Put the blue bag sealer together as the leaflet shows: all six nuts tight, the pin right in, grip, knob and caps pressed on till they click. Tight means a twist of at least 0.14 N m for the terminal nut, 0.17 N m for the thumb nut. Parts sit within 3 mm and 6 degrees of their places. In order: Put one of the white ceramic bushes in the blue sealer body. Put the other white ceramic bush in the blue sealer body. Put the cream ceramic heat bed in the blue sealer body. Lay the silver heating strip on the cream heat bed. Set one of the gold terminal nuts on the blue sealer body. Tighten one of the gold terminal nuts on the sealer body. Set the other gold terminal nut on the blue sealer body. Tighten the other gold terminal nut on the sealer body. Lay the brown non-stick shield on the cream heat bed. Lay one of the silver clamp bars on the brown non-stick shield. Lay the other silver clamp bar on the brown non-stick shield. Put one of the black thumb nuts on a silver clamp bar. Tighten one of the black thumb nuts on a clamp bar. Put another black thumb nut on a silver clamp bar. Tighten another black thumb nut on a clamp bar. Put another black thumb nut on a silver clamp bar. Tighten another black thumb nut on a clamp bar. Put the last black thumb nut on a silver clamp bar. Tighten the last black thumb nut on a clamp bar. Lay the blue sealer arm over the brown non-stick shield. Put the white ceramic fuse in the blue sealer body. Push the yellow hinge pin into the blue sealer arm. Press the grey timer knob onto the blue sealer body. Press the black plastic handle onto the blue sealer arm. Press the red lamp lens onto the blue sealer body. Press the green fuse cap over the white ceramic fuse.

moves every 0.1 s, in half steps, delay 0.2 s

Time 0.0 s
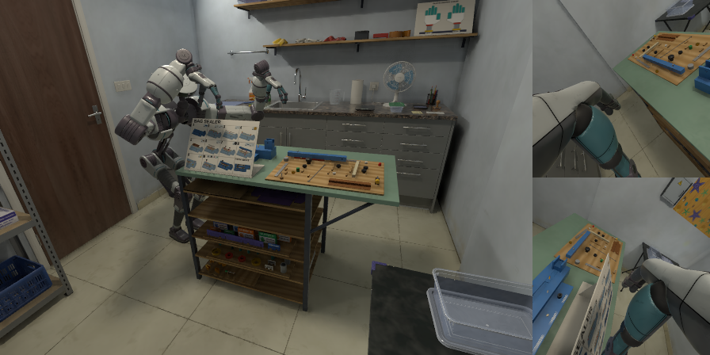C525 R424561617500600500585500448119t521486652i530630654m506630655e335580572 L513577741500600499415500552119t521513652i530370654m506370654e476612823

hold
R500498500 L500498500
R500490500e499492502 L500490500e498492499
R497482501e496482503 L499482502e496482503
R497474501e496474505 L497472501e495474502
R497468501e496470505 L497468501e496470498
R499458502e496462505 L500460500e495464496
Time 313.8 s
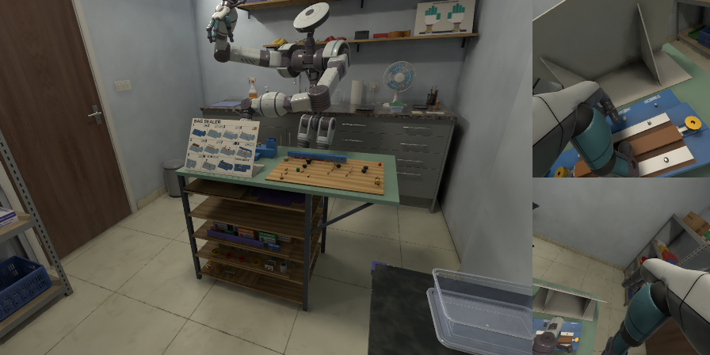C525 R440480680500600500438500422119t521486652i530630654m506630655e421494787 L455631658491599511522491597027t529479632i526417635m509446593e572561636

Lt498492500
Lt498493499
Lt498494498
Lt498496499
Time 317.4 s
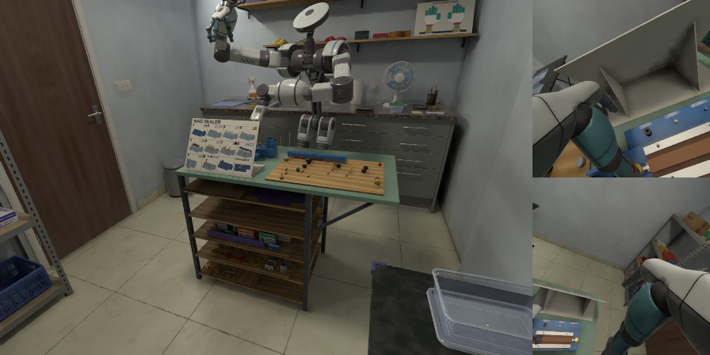C525 R440480680500600500438500422119t521486652i530630654m506630655e421494787 L483609642492599511525492596070t522502653i522377655m509446593e603548621

L609512442497526501500t499489500i499509500e643474490
L612518444498526499500t500489500i500510500e648476499
L611516443498526499500t500489500i500510500e645474509
L609514442497528501500t500489500i500511500e642470519
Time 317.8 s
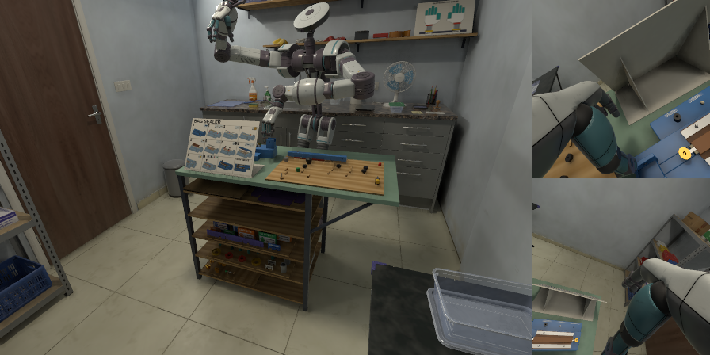C525 R440480680500600500438500422119t521486652i530630654m506630655e421494787 L503611632494599510541494591052t521490653i521389655m509446593e624544619

L609516442497528501500t500491500i500511500e639468526
L611516443500526500500t500499500i500511500e631468533
L611514441500526500500t500499500i500505500e621468539
L611514441498526499500t500501500i500501500e615466543
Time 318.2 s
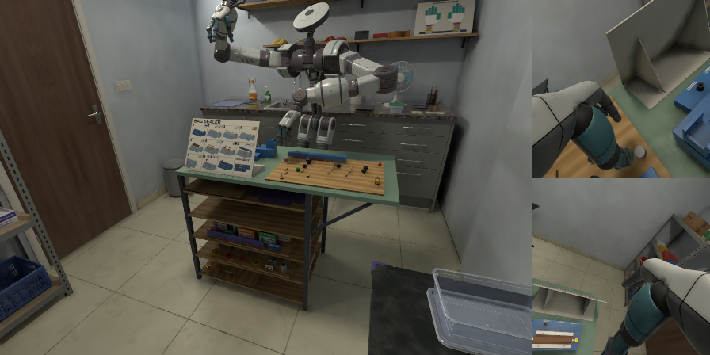C525 R440480680500600500438500422119t521486652i530630654m506630655e421494787 L526614620496600508558496581033t522478653i521403655m509446593e654538622

L611518441498526499500t500494499i501506499m500500499e604466547
L609516442497526501500t499500500i500502500m500500501e594466549
L609514442497526501500t500499500i500502500
L612520444498526499500i500498500m500500501
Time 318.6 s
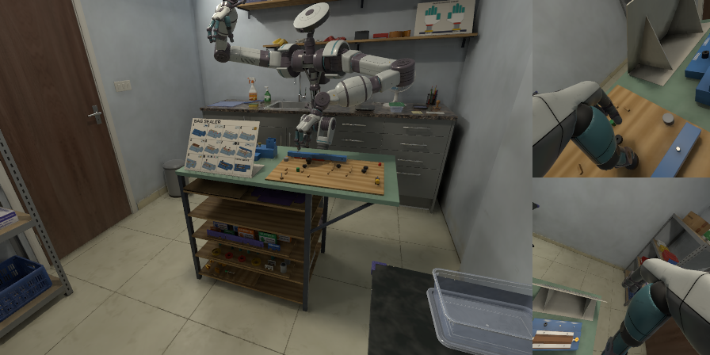C525 R440480680500600500438500422119t521486652i530630654m506630655e421494787 L550618607498600507573497568028t522476653i522409654m509446592e678531631

L611516443498528499500i500499500
L608514444498526499500
L605516445498526499500
L602516446498526499500
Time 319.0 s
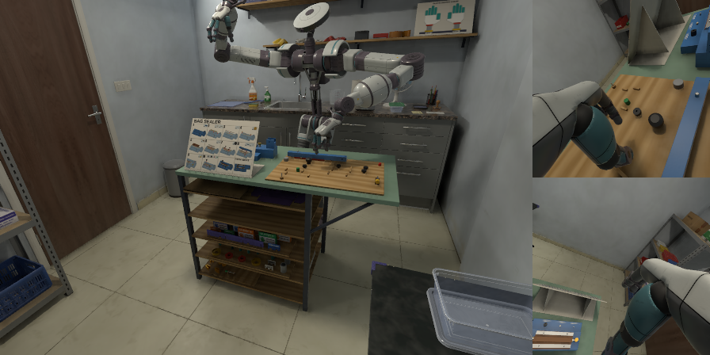C525 R440480680500600500438500422119t521486652i530630654m506630655e421494787 L573621595499600505585499552029t521477653i522408655m509446593e695525641

L600514447497524501500
L602514446498524499500
L607516446498526499500
L602516447498526499500
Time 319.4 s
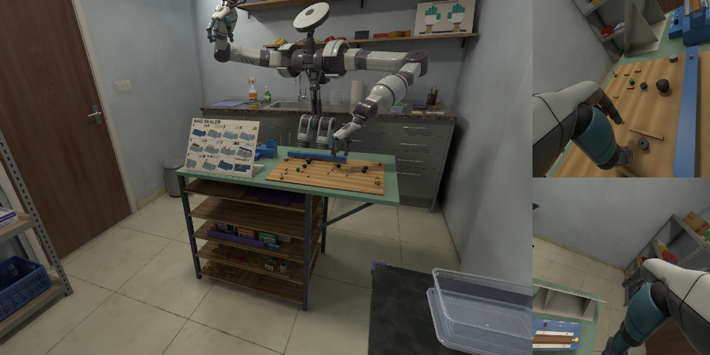C525 R440480680500600500438500422119t521486652i530630654m506630655e421494787 L595624583499600502593500536029t521477653i522408655m509446593e703522648

L592514454498524499500
L570508463498518499500
L548506475498512499500
L524504487498508499500
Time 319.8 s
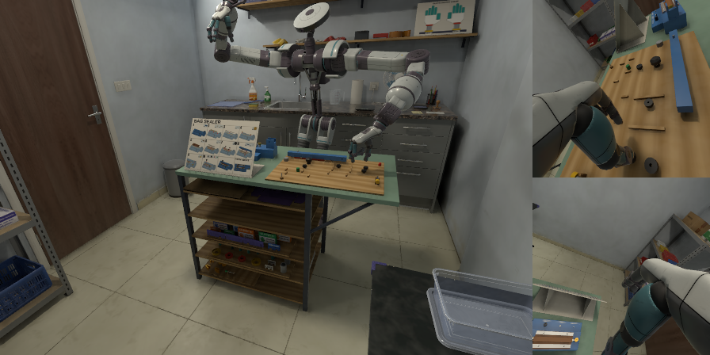C525 R440480680500600500438500422119t521486652i530630654m506630655e421494787 L616627572499600501598501519029t521477653i522408655m509446593e705522650

hold
L500500500501500498500
L500500500
hold
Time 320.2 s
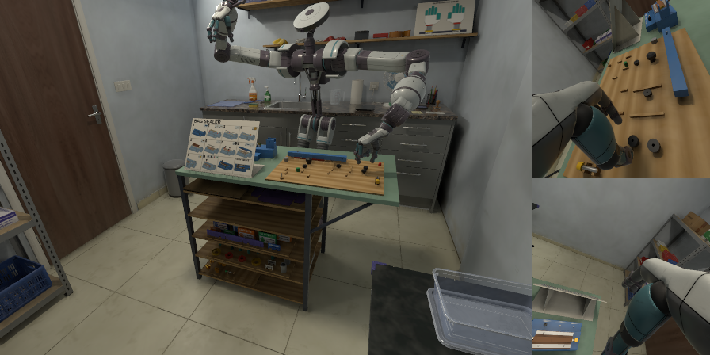C525 R440480680500600500438500422119t521486652i530630654m506630655e421494787 L620627570499600500599501514029t521477653i522408655m509446593e705522650

L500510500t500496500i500504500
L499524502t500495500i500505500
L498538504i500505500
L496546503t500496500i501505500
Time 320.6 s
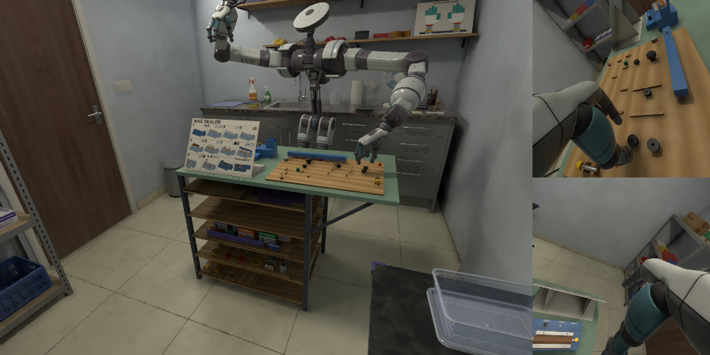C525 R440480680500600500438500422119t521486652i530630654m506630655e421494787 L621629570500600500599500515026t521475653i522410655m509446593e705522650

L497542501t500496500i501505500e485508486
L500532500i501505500
L500516500t500496500i500505500
Lt500496500i500504500
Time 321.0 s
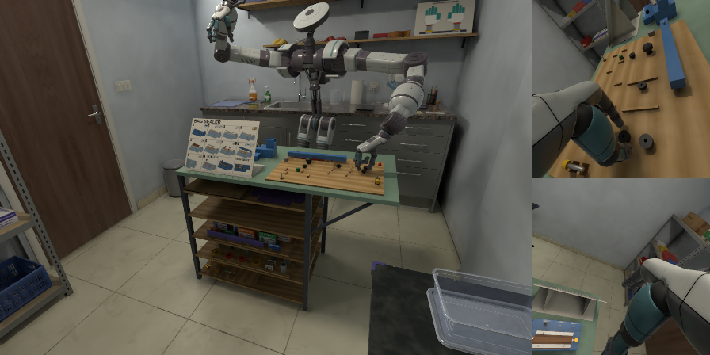C525 R440480680500600500438500422119t521486652i530630654m506630655e421494787 L620638570500600501599500515018t522470653i523416655m509446593e702525647

Lt500496500i500505500
Lt500496500i501505500
Lt500496500i501505500
Lt500499500i500501500
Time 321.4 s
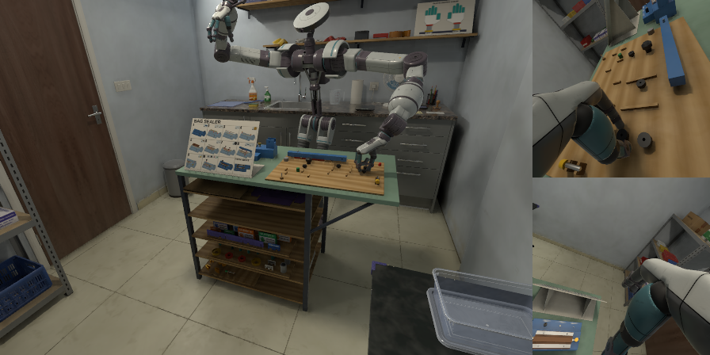C525 R440480680500600500438500422119t521486652i530630654m506630655e421494787 L620639570500600500599500515011t522465653i523422655m509446593e702525647

Lt500496499i500505499m500500498
Lt500491497i501509497m500501496
Lt501489497i502511496
L498486499t501489497m500500496
L498466499t501488497i501511497m500500496
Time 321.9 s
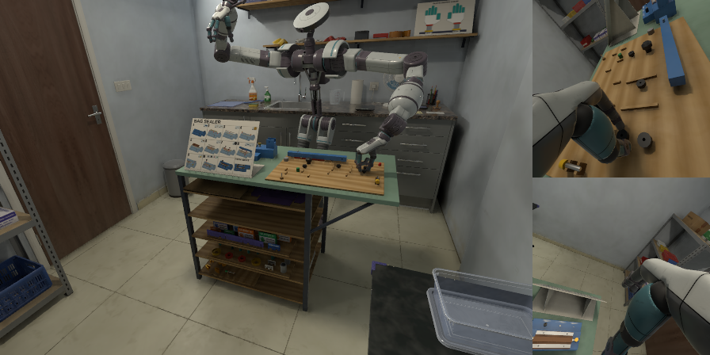C525 R440480680500600500438500422119t521486652i530630654m506630655e421494787 L620639570500600500599500515009t522464653i524424655m509446591e702525647

L481450511500496500500i501511497m500500496
L455444529500492500500m500500496
L428450547500488500500
L409464558500484500500i502511497m500500496
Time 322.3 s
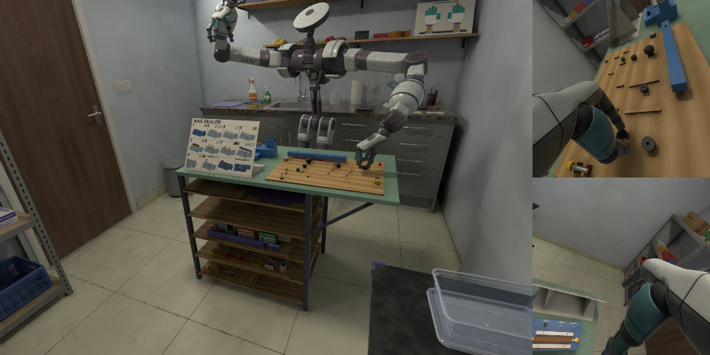C525 R440480680500600500438500422119t521486652i530630654m506630655e421494787 L619633571500600500599500516008t521463653i524424655m509447586e704523648

L399474564500482500500
L399478566500482500500t502488497m500499497
L399476566499482502500
L398476568499482502500
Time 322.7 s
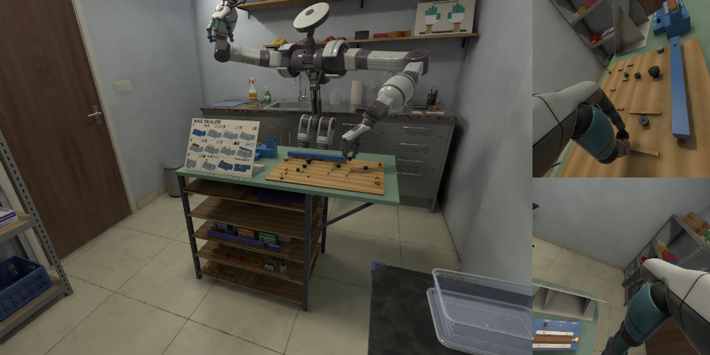C525 R440480680500600500438500422119t521486652i530630654m506630655e421494787 L601625583501600500596499526008t521463653i524424655m509446582e705521650

L398476568501482503500m500499498
L398478568502482501500e461508465
L397476565500482500500
L398474563497482501500
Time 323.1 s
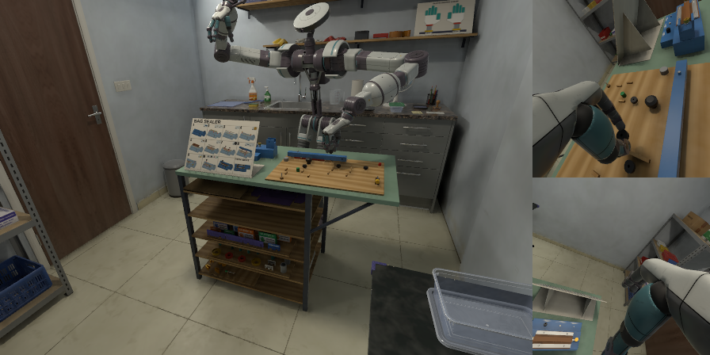C525 R440480680500600500438500422119t521486652i530630654m506630655e421494787 L579620597500600500592500539008t521463653i524424655m509445580e701523646

L399476566499482502500
L399476566500482500500
L398476568500482500500e416524450
L398478568500482500500e404526451
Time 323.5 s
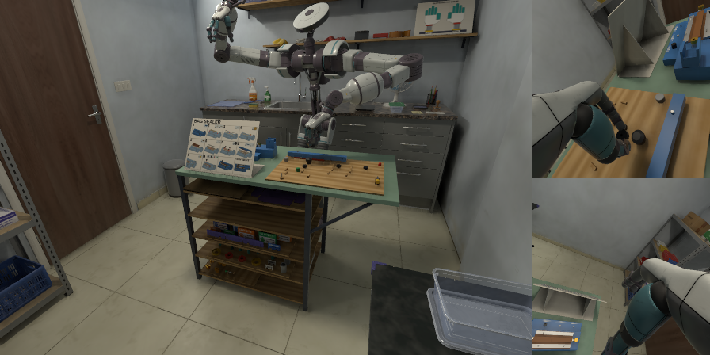C525 R440480680500600500438500422119t521486652i530630654m506630655e421494787 L555614613500600500585500552009t521463653i524424655m509444578e686528635

L396476567500482500500e395528451
L398478568500482500500e384532454
L398478568500482500500e375530459
L399476566498482499500e366526463
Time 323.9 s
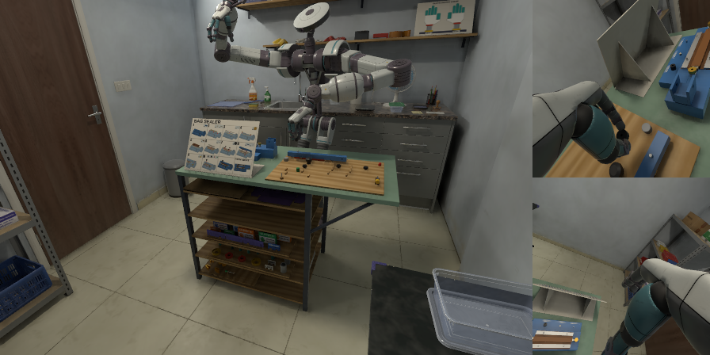C525 R440480680500600500438500422119t521486652i530630654m506630655e421494787 L536609626500600501578500562009t521463653i524424655m509444578e670533627

L399476566498482499500t503489498e358526471
L398476568498482499500e354524480
L396474567498484499500e350520489
L398478568500484500500e349516499
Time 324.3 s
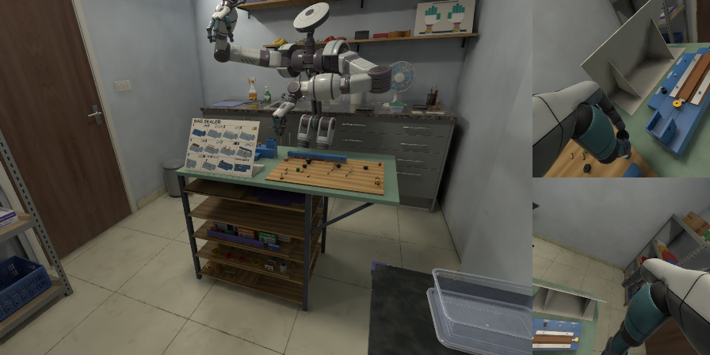C525 R440480680500600500438500422119t521486652i530630654m506630655e421494787 L515605640500600501569499572009t522463653i524424655m509444578e642539619

L399484569500482500500e348518510
L398488568498482499500e349518522
L406518565498484499500e362528530
L418552558498486499500e386542537
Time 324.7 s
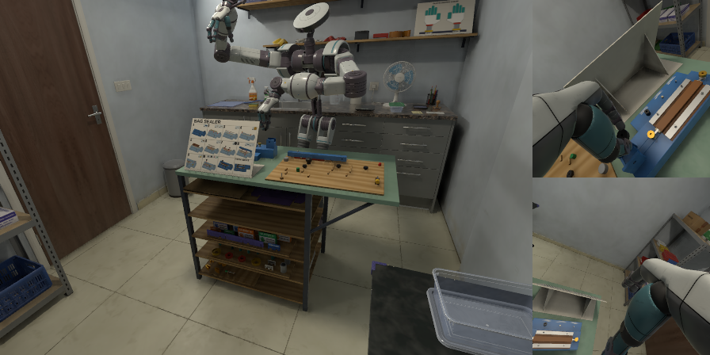C525 R440480680500600500438500422119t521486652i530630654m506630655e421494787 L493600654500600501559499581009t523463653i524424655m509444578e610543619

L442578541500490500500e424550536
L468586520499494502500e462548528
L489578508e489540517
L501558503e502530510
